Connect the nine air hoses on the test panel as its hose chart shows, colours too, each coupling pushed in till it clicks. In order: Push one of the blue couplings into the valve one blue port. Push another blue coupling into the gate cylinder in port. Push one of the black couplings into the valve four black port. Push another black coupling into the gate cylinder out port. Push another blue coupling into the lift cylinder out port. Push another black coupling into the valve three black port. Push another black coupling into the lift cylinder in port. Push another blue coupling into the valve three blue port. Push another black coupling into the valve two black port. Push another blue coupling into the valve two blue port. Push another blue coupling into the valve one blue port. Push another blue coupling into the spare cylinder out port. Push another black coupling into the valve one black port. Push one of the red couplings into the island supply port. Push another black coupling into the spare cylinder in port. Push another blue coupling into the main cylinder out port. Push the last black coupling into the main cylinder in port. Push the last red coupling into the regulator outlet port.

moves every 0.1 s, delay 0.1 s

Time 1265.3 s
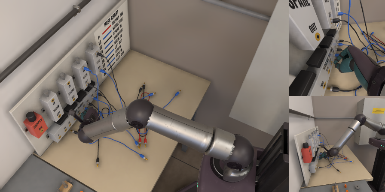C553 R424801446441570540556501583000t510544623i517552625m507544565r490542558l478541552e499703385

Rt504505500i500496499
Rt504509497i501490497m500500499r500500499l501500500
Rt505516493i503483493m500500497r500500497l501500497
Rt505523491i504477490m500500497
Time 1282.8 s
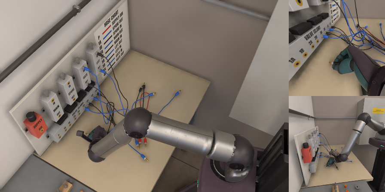C553 R435815426445578530548500588002t516535625i516560626m507544569r490541561l478540555e498702376

hold
Rt498503499m500500501
R501502500500500500500i500498499
Rm500500501r500500501l501500501
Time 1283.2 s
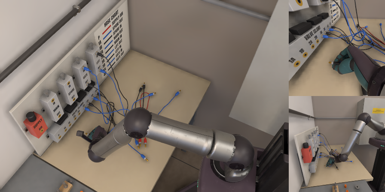C553 R435815426445578530548500588002t516535625i516560626m506544570r490541563l478539557e498702376

hold
Rt498502500
R502501501t498503499i500496499
R502498500t498505499i500494499m500500499r500500499l500500499
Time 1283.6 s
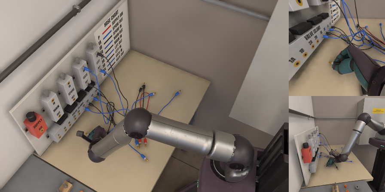C553 R435815426445578530548500588002t516536624i516561626m506544571r490541564l479539558e498702375

R502495500m500500498r500500498l500501498
R503494499
R504496499m500500498r500500498
R503498499l500500499
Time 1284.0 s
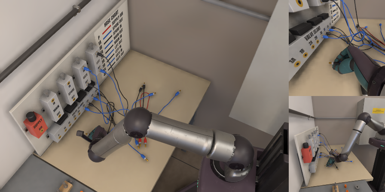C553 R435814426445578530548500588002t515535625i515560626m506544570r490541562l479540556e498701375

R502500500
R501501500
hold
hold
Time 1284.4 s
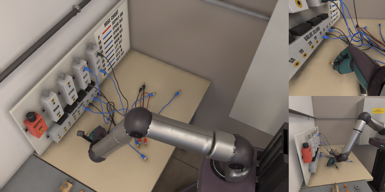C553 R436814425445578530548500588002t514535625i515560626m506544569r490541561l478540555e498701375

hold
hold
Rt501503499i501497499
Rt500501500i500499500
Rt500498500i500502500
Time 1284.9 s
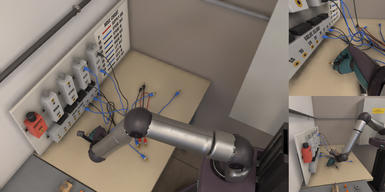C553 R436814425445578530548500588002t515535625i516560626m506544569r490541561l478540555e498701375

Rt499496500i499504500
Rt500495500i499505500
hold
Ri500501500m500500502r500500502l500500501
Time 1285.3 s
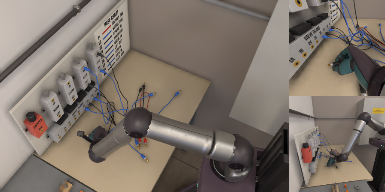C553 R436814425445578530548500588009t514531625i515564626m506544569r490541561l478540555e498701375

Ri500499499m500499503l500499502
Rt500501499m500499504r500500502l501499503
R501500501m500500502r500500502
R501501500m500500502r500500502
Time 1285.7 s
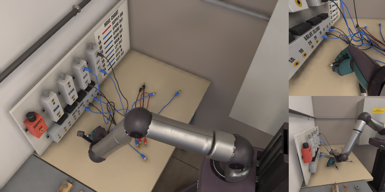C553 R436814425445578530548500588008t515530625i515564625m506543572r490541563l479539558e498701375

R501502500i500499500r500500502l500500501
Rm500500502l500500501
hold
hold
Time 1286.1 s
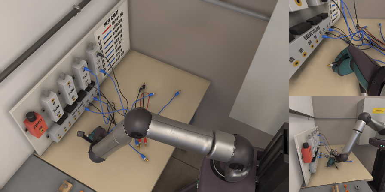C553 R436815425445578530548500588007t515531624i515563625m506543574r490540565l479539559e498702375

hold
Rt500504499i500495499m500500499r500500499l500500499
Rt501508498i501491498m500500497r500500497l501500497
hold
